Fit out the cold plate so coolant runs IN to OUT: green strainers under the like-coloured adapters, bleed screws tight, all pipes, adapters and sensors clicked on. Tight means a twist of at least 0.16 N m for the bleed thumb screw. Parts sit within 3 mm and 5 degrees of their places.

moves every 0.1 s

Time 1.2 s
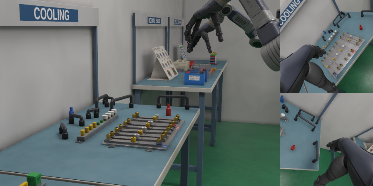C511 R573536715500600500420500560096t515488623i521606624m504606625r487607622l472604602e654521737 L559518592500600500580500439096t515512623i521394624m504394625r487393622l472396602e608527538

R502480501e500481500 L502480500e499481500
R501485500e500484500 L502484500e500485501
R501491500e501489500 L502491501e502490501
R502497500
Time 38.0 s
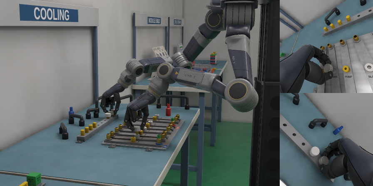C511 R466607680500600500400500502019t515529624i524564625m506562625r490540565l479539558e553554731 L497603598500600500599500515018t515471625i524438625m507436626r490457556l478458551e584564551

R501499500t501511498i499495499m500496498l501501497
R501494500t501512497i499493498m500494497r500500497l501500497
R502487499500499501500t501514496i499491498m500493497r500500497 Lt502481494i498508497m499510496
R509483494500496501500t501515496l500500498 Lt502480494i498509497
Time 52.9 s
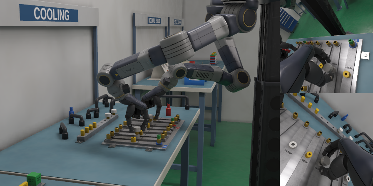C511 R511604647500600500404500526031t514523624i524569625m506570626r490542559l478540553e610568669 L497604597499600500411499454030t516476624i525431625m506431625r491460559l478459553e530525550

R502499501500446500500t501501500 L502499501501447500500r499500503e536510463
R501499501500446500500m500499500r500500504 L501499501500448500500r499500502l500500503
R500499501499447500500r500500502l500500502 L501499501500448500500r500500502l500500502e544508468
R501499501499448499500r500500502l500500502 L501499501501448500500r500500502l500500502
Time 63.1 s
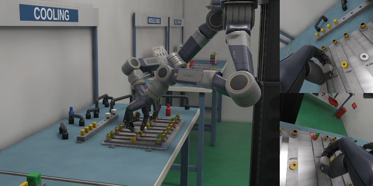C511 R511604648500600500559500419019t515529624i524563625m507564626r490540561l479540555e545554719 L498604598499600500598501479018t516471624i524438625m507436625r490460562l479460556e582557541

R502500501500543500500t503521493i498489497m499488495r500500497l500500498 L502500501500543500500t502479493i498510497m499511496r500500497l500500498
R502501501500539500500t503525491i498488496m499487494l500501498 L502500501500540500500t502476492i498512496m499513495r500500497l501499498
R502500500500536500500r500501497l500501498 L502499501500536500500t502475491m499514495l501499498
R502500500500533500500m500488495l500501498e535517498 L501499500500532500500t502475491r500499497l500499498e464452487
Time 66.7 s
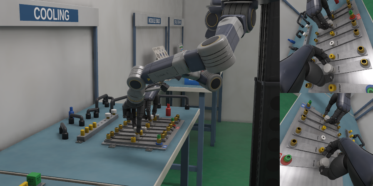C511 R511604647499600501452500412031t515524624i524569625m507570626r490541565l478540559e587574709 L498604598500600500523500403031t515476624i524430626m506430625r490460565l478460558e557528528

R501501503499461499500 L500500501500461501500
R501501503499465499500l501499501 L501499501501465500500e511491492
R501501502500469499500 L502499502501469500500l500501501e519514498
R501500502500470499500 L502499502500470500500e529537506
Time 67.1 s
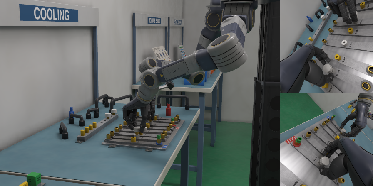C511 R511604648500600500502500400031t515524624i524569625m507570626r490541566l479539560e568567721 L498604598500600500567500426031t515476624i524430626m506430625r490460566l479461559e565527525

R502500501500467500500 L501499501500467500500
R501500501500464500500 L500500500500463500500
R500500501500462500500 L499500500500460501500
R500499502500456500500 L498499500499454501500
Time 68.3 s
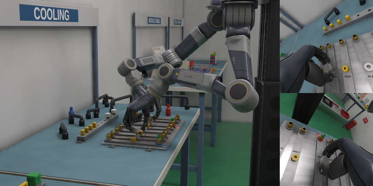C511 R511604648500600500583500444031t515524624i524569625m507570626r490541566l479539560e539550715 L498604598499600500599501514031t515476624i524430625m506430625r490460566l479461560e584564551

hold
Rt500504500i500496500m500494499 Lt500495500i500506500m500505500
Rt500504500i500496500m500494499 Lt500496500i500506500m500502500
Rt500499500i500496500m500499499 Lt500501500i500506500m500499500
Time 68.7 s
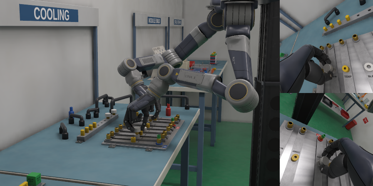C511 R511604648500600500583500444021t515527624i524564625m507564626r490541566l479539560e539550715 L498604598499600500599501514021t515472625i524437626m506434626r490460566l479461560e584564551

Ri499495500 Lt500497499i499502499m500502499
Rt500505499i499499500m499497499 Lt501487496i499506497m500507497r500500498l500499498
Rt501515497i499494498m499492498r500500498l500501498 Lt502480494i498508497m499510497r500500497l501500497
R500500501t502521494i498491496m499490496r500500497l501500497 Li499509497r500500497l501500497
Rt502517495l501500497 Lt501483495r500500497l501499497
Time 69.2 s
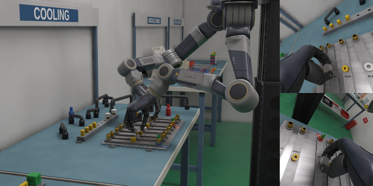C511 R511604648500600500583500444018t515529624i524563625m506563625r490541563l479539557e539550715 L498604598499600500599501514019t515470624i524438625m506435625r490460563l479461557e584564551

R501500501500510500500t502517495i498490497m500490496r500500497l501500497 L501499500500510500500r500500497l501500497
R501500501500532501500r500500497 L501499501500532500500t501482494i498509497r500500497l500500498
R501500500501546501500t502518494m500490496l500500498 L502500501499546500500r500500497l500500498
R501500500500544500500t502521493i499489496m500488495r500500497l500500498e540523517 L502500500500545500500t501479493i498509497m500509496l500500498
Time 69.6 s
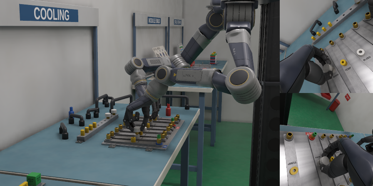C511 R511604648500600500547501412018t515529624i524563625m506563625r490540560l479539555e549557721 L498604598499600499594500466018t516470624i524438625m505435625r490460559l479460554e581553538

R501501501500540500500t502524492i498488496m499487495l500500498 L501500500500540499500t501477492i498511496m500511495r500499497l500499498
R501501501500536500500t502517495i499491498m500490497r500501497l500501498 L501499500500537499500t501476491
R501500500500533500500t502518494i498491497m499490496l500501498 L501499500500533500500l500499499
R501501500500531500500t503521493i498490496m500489495 L500499500500531500500r499499499l500499499
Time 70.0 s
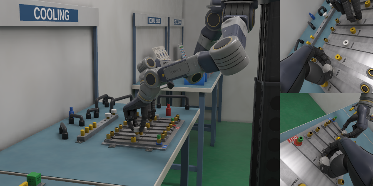C511 R511604648500600500495500400018t514529624i524562625m506562625r490541557l479540552e566566722 L498604598500600499564499423018t516470624i524438625m505436625r490459557l479459552e566529525

R502501500500531500500t503525491i498488496m499487494r500501499l500501499 L500499500500531500500
R502501500500534500500 L499499500500534500500e490512509
R502501500500537500500r499501499l500501499 L499499500501539500500r500498499
R502501500501539500500r499501499e545513462 L500499501501541500500
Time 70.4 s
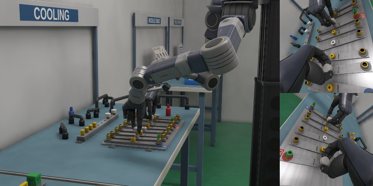C511 R512604648500600499445499417018t514529624i524562625m506562625r490542556l478541551e584573712 L498604598500600500515500401017t517470624i524438625m505436625r490458556l478459551e560529528

R501500499501540500500 L500499501500540500500
R501500499500539500500e543503442 L499499502500540500500
R502501500500541500500e537497447 L500499502500542500500t499477491i498512496
R502502500501546499500e530491451 L500499502500547500500
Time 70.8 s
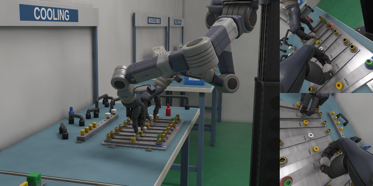C511 R511604648500600500406500465018t513529624i524561625m506562625r490542556l478542551e603575690 L498604597499600500455499411017t517469624i524438625m505436625r490457556l478459551e546530536

R502502500501551499500 L500499502500552500500
R502502500501552500500t505526491r500501500 L500499503499553500500
R502502499501552500500e508473436 L500499503499553500500t497477492m501511496e462485540
R502502499500553500500 L500499503499555499500e466481540
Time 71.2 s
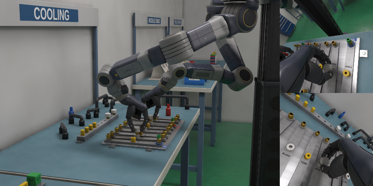C511 R511604648500600500410500543017t513529624i524561625m505562625r490543556l478542551e611565663 L498604597499600500405499470018t517470624i524438625m506436625r490457556l478459551e530525551

R502501499500547500500 L500498503499549499500
R501500499501527500500 L500498503499528500500
hold
hold
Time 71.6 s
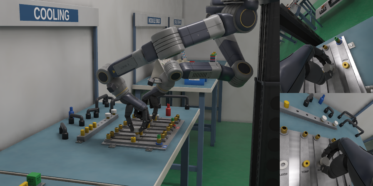C511 R511604648499600500430499571018t513529624i524561625m505562625r490543556l478542551e607558650 L497604597499600500400499504018t516469624i524438625m507435625r490457556l478459551e524522559

Rt506524492i498491497m500488495 Lt498479493i498511497m499511496
Rt503511497i499496499m500495498 Lt499490497i499505498m500505498
R502501499500498499500t500499500i500501500m500501500 L501499503500499500500t500501500i500499500m501500500
R502501499500494499500t500498500i500502500m500502500 L501499503500495500500t500502500i500498500m500498500
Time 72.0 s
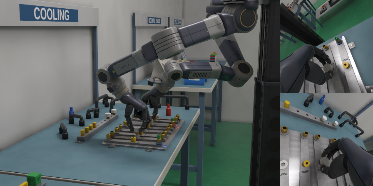C511 R511604648499600500429500571020t513528624i524562625m505563625r490543556l478542551e607558650 L497604597499600500400499504020t517470624i525437625m507434625r490457556l478459551e523522559

R503502499500475499500t500498500i500503500m500503500 L502499503500476500500t499503500i500498500m500497500e508504488
R503502500500455499500t500497500i500504500m500503500e514525545 L502499502500456500500t499504500i499497500m500497500
R503501500499448500500t501496500i500506500m500505500r500499502l500499501 L503500500500448500500t499504500i499496500r500501502l500501502
R502500501499447500500t502498500r500498506l501498505e495528562 L502500500501448500500i499496500m500499500r500500504l500501503e532511463
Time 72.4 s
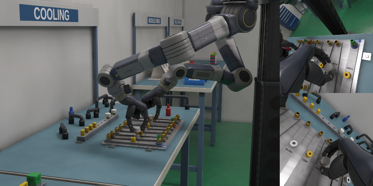C511 R511605647500600500401500513029t513524624i524568625m505568625r490542557l478541551e611567666 L497604598499600500418499443029t516475624i524432625m507430626r490458557l478459552e531525550

R502499501500447500500m501503500r500499504l500499504 L502499501501449500500r500501503
R501499501500448500500r500497504l500500504 L502499501500448500500t499501500r500502506l501501505e540508465
R501500501499448500500r500498504l501499504 L501500501500448500500r500502505
R502500502499448499500l501499504 L501500500500449500500r500500503l500500503e543504472
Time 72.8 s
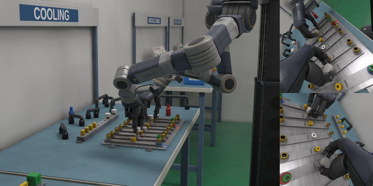C511 R511604647499600500421499439031t514524624i524569625m506570625r490539563l478539557e600575693 L497604598500600499483499401031t515476624i524430625m507431625r490459564l479461557e548529534

R502500503500451499500e447497562 L502499501500452501500r500500502l500500502
R502501504500456499500r500501502 L502499501500456501500r500500502
R502501502499460499500l500500501 L501499501500459501500e518487486
R501502503500464499500 L501499501501464500500e511489491
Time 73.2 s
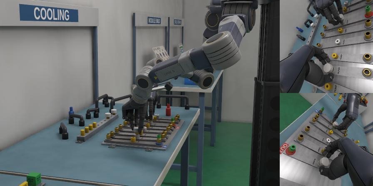C511 R511604647499600500475500403031t515524624i524570625m506570625r490540566l478539559e578572716 L498604598499600499546499411031t515476624i524430625m507431625r490459565l478461559e561526526

R501502503500468499500 L501499502501468500500l500500501e514504496
R501501502500470499500 L501500501501469500500
R501500501500469499500 L501500501501468500500
R501499501500466500500 L501499501500466500500
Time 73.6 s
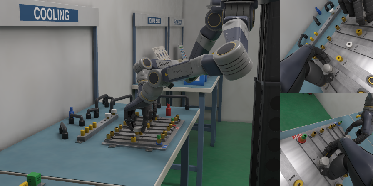C511 R511604648500600500523500403031t515524624i524570625m506570625r490540566l478539560e561564722 L498604598500600501582500442031t515476624i524430625m507431625r490459566l478461560e569533526

R501499502500464500500 L499499500499463501500
R501500502500459500500 L499499500499458501500
R500500501499452500500e452468482 L500499500499451500500
R500499500499460500500 L500499499499458500500
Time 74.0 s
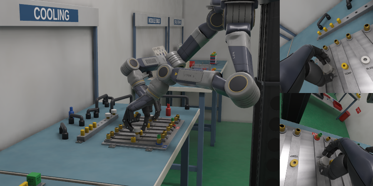C511 R511604648500600500577500436031t515524624i524570625m506570625r490540566l478539560e543553718 L498604599499600501600500504031t515476624i524430625m507431625r490459566l478461560e582558543

R500499501500480500500 L501500499499479500500
L502501500499495500500
hold
hold
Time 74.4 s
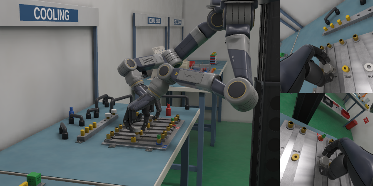C511 R511604648500600500583500445031t515524624i524570625m506570625r490540566l478539560e539550715 L498604598499600500599501515031t515476624i524430625m507431625r490459566l478461560e583563549

hold
Rt500504500i499496500m500495500 Lt500496500i500505500m500505500
Rt500505500i499495500 Lt500495500
Ri500495500m500495500 Li500506500m500506500
Rt500504500i500495500m500494500 Lt500496500i500506500m500501500
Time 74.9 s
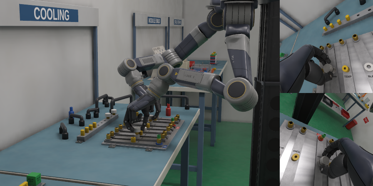C511 R511604648500600500583500444023t515528624i524565625m506566626r490540566l478539560e539550715 L498604598499600500599501514023t515472624i524435626m507434626r490459566l478461560e583563549

Rt500499500i500499500m500499500 Lt500501500i500506500
Rt501509498i499496499m500496498r500500499l501500499 Lt500499500i500502500m499502499
Rt502519494i499492497m499492496r500500497l501500497 Lt501490497i499505498m499507497r500500499l501500499
Rt503525491i498488496m499488495 Lt502480494i498509496m499511496r500500497l501500497
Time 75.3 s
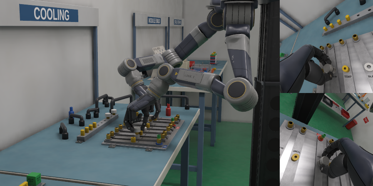C511 R511604648500600500583500444021t515529624i524564626m506565625r490540565l479539559e539550715 L497604598499600500599501514022t515473625i524437626m506434626r490459566l478461560e583563549

R501499500500504500500r500500497l501500497 L501500500500504500500
R502499500500523500500t502523492i498487496m500488495r500500497l501500497e515510515 L501500500500523500500t501483495i498509497r500500497l501500497
R502500500500542500500 L502500501500543500500r500500497l501500498
R502500500500546500500r500500497l500500498 L502500501500546500500t501481494l500500498
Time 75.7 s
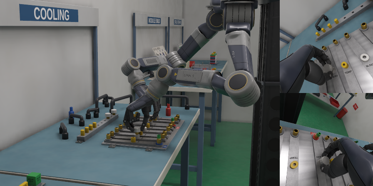C511 R511605648500600500560500420018t514530624i524563625m506564625r490540561l479539555e546555721 L498604598500600500598500481018t515471624i524438625m506436625r490459562l479460556e580553538

R501500500500541500500 L502500500500541500500t502478493i498510497m500511496r500500497l500500498
R501500500500537500500t504524491i498489496r500501497l500501498 L502500501500538500500t502476491i498512496m500512495l500500498
R501500500500533500500e535517503 L501500501500533500500r500499497l500499498
R501500500500530500500 L501499500501529499500l500499498
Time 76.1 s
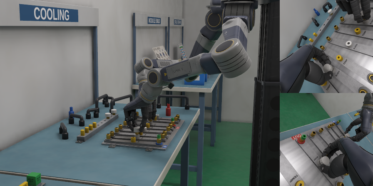C511 R512604648500600500507500400018t514530624i524563625m506564625r490541558l479540553e563564724 L498604598499600499572500430018t515470624i523439625m506436625r490459559l479460553e566528525

R501500500500528500500r500501498l500501499 L500499500500528499500l500499498e477476500
R501500500500529501500 L500499500500530500500r499499498
R502500499501535501500 L500499500500535500500e499530512
R501501499501540500500i498488496r499502499l500501499 L500499501501540500500e494534517
